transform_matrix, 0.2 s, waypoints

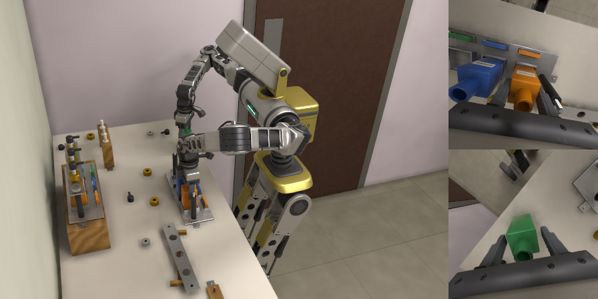R 288 -297 932, 0 0 -100, 57 82 0, 70. L 377 93 940, 0 0 -100, 0 100 0, 48. Base. Camera 706 1324 1983, -29 -78 -56, -94 33 3
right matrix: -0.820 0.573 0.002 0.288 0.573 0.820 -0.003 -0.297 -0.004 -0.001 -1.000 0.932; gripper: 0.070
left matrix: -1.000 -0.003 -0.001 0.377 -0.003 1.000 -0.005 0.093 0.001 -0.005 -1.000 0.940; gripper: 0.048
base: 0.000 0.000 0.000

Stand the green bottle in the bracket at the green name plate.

right matrix: -0.820 0.573 0.002 0.288 0.573 0.820 -0.002 -0.296 -0.003 -0.001 -1.000 0.931
left matrix: -1.000 -0.005 0.004 0.378 -0.005 1.000 -0.006 0.093 -0.004 -0.006 -1.000 0.940; gripper: 0.043
